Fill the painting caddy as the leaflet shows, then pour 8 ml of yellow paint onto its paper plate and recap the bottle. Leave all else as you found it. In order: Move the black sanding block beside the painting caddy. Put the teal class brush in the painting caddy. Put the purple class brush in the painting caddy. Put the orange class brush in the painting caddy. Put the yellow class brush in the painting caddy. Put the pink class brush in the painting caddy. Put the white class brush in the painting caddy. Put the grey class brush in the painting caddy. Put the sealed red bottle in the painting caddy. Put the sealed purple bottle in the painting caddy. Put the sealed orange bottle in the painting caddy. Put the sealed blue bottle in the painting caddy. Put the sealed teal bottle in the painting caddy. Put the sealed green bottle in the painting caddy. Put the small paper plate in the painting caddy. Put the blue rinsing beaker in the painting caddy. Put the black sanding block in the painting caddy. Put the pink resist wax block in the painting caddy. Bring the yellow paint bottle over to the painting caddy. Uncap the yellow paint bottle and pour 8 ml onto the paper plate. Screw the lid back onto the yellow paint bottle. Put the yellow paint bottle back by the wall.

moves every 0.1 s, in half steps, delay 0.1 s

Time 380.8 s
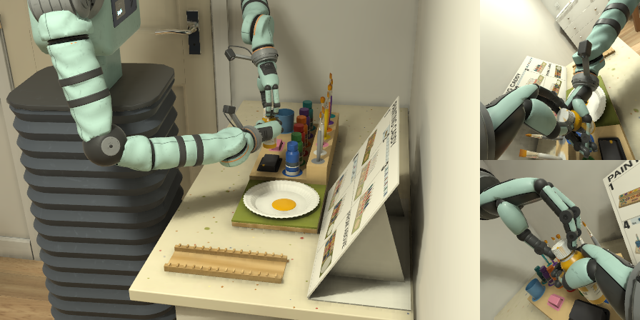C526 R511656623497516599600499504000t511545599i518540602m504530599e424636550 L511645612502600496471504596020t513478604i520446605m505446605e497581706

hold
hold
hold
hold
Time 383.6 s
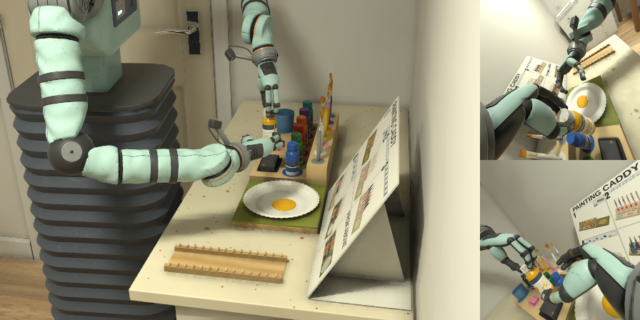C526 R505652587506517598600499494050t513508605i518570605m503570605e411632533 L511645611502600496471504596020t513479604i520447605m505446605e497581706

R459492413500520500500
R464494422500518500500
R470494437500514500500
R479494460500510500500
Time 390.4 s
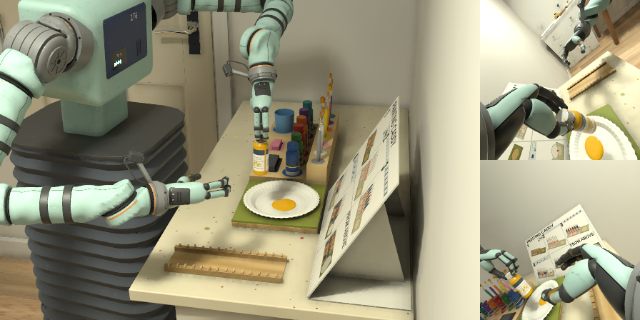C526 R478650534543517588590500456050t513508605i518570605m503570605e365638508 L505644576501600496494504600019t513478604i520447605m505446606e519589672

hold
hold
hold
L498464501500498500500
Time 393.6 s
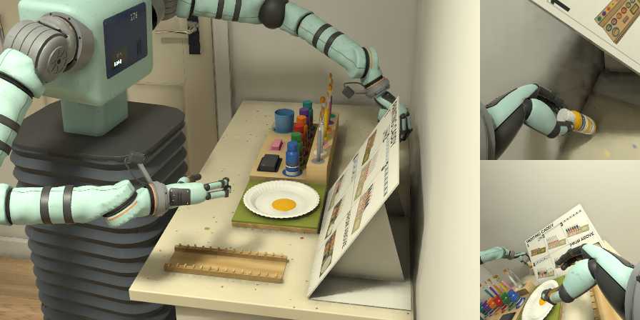C526 R479651534543517588590500456050t513508605i518570605m503570605e365638508 L588667610501600499417501556020t513478604i520446605m505446606e518598672

L496524500
L496512500
L498502501
hold
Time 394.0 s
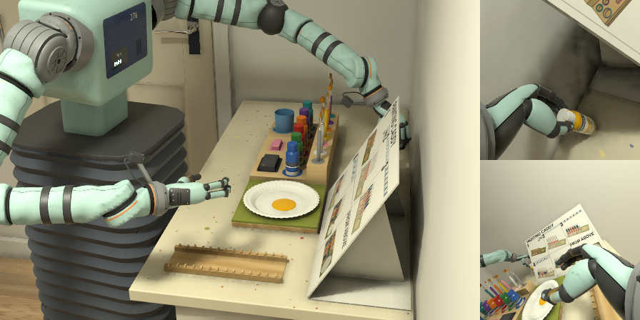C526 R478650534543517588590500456050t513508605i518570605m503570605e365638508 L588672610501600500417501556020t513478604i520446605m505446606e517602671

hold
hold
hold
hold
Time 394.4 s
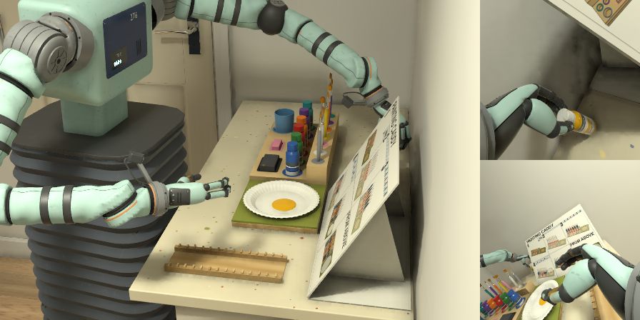C526 R478650534543517588590500456050t513508605i518570605m503570605e365638508 L588672610501600499417501556019t513478604i520446605m505446606e517602670

Lt500484495
hold
hold
hold
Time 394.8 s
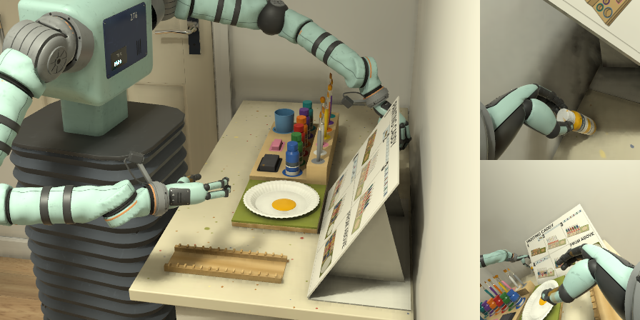C526 R478650534543517588590500456050t513508605i518570605m503570605e365638508 L588672610501600499417501556019t512478604i520446605m505446606e517602670

hold
L496498501t501487496i499507498m500507497
L498500501t501494499i500503499m500503499
L499498503t500501500i500499500m500499500
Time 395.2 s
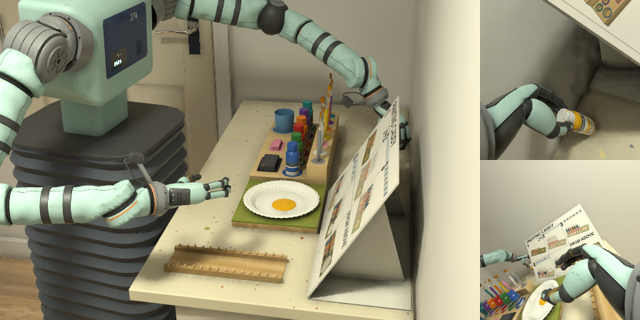C526 R478650534543517588590500456050t513508605i518570605m503570605e365638508 L588672610501600499417501556020t512478604i520446605m505446605e517602670

Lt500501500
L498496501t500501500i500498500m500498500
L498490501t500502500i500498500m500498500
L498462501t500504500i500495500m500495500
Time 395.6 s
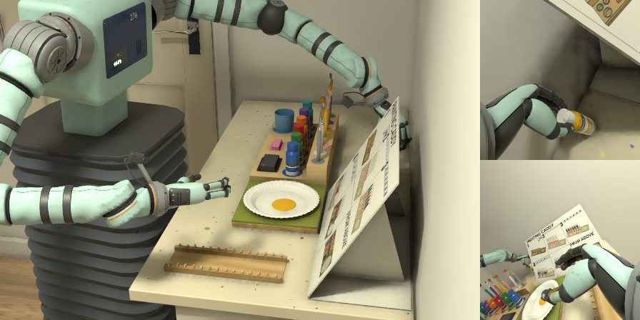C526 R478651534543517588590500456050t513508605i518570605m503570605e365638508 L588671610501600500417501556024t512481604i520444605m505444606e517602670

L496432501t500506500i500493500m500493500e508456516
L496408501t501503500
L497394503
L494388502m501497499
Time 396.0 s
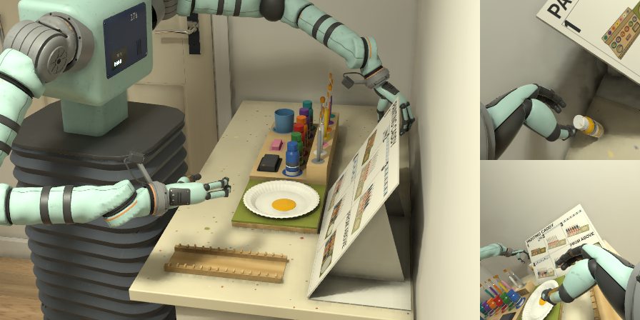C526 R478650534543517588590500456050t513508605i518570605m503570605e365638508 L587656610501600499417501556035t512485604i520438605m505438606e518593674

L487390505
L466400513
L444414521m500501500
L420440532
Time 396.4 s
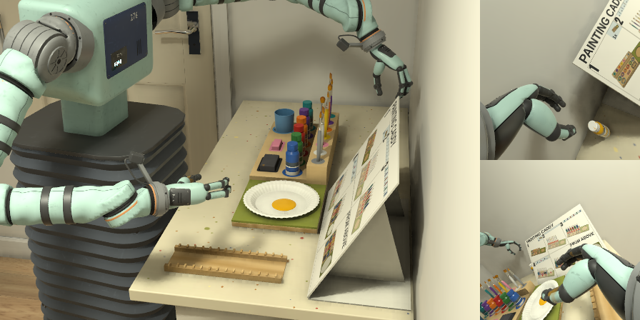C526 R479651534543517589590500456050t513508605i518570605m503570605e365638508 L583634612502600499417502556036t513485604i520437605m506436605e517581682

L406464540e467458572
L400482540
L398494541
L396498541
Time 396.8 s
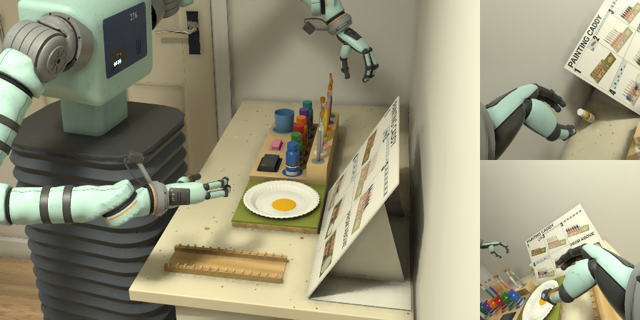C526 R478650535543517588590500456050t513508605i518570605m503570605e365638508 L563627621502600499417502556035t513485604i520437605m506437605e511572698

L397498539
L397498539
L400500540
L413500535
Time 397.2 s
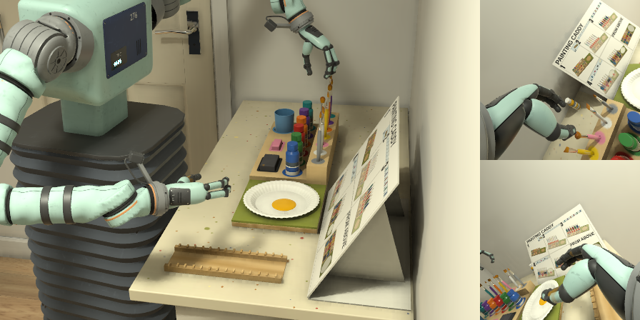C526 R478650534543517589590500456050t513508605i518570605m503570605e366638508 L541627629502600499417502556035t513485604i520437605m506437605e501568711

L434498525
L464498513
hold
hold
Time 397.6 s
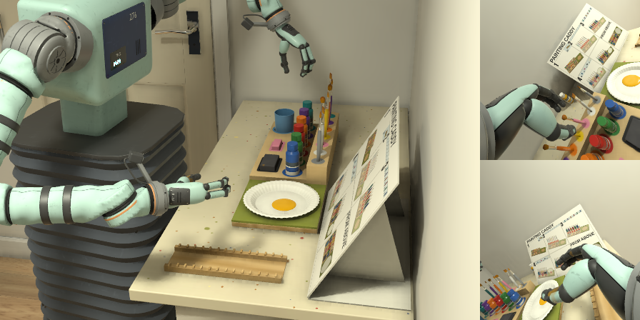C526 R478650535543517588590500456050t513508605i518570605m503570605e366638508 L529628634502600499417502556035t513485604i520437605m506437605e493566718

L498498501
hold
hold
hold
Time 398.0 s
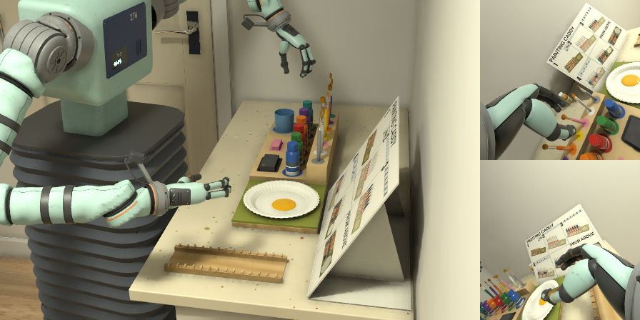C526 R479650534543517588590500456050t513508605i518570605m503570605e366638508 L529628634501600499417501556035t513485604i520437605m506437605e493566718

hold
hold
hold
hold
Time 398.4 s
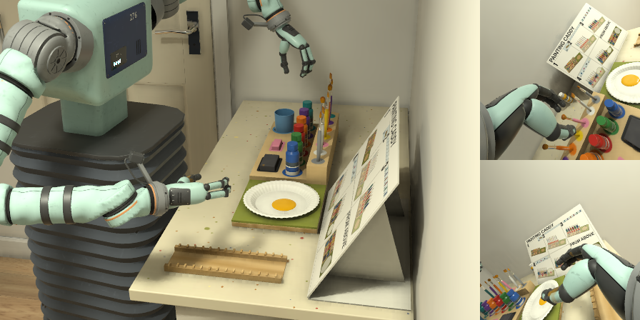C526 R479651534543517588590500456050t513508605i518570605m503570605e366638508 L529628634501600499417501556035t513485604i520437605m506437605e493566718

hold
hold
hold
hold
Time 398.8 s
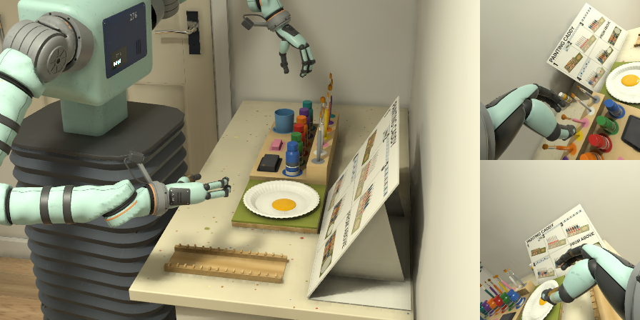C526 R478650535543517588590500456050t513508605i518570605m503570605e366638508 L529628634501600499417501556035t513485604i520437605m506437605e493566718

hold
hold
hold
hold
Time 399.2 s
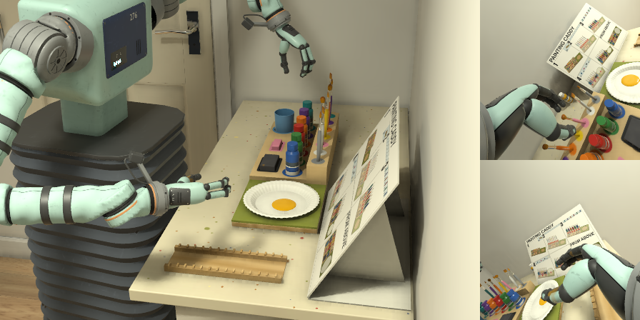C526 R478650534543517588590500456050t513508605i518570605m503570605e366638508 L529628634501600499417501556035t513485604i520437605m506437605e493566718

hold
hold
hold
hold
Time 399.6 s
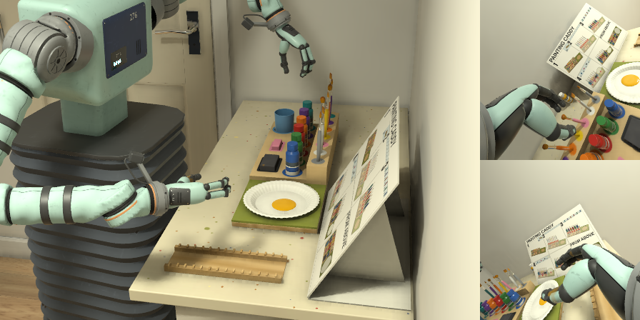C526 R478650534543517588590500456050t513508605i518570605m503570605e366638508 L529628634501600499417501556035t513485604i520437605m506437605e493566718

hold
hold
hold
hold
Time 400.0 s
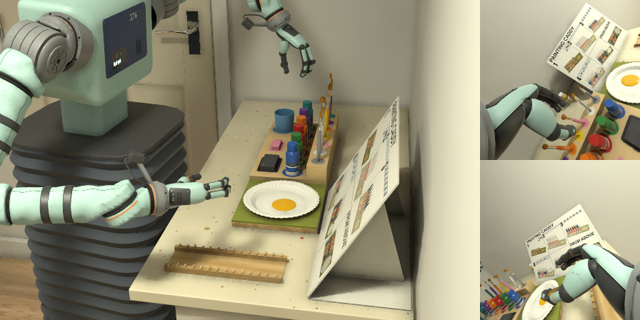C526 R478650534543517588590500456050t513508605i518570605m503570605e366638508 L529628634501600499417501556035t513485604i520437605m506437605e493566718

hold
hold
hold
hold
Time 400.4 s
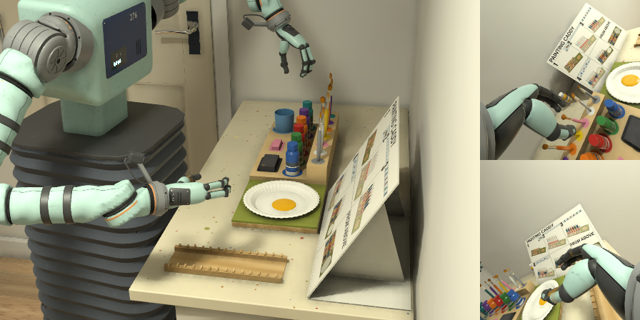C526 R478650534543517588590500456050t513508605i518570605m503570605e366638508 L529628634501600499417501556035t513485604i520437605m506437605e493566718

done
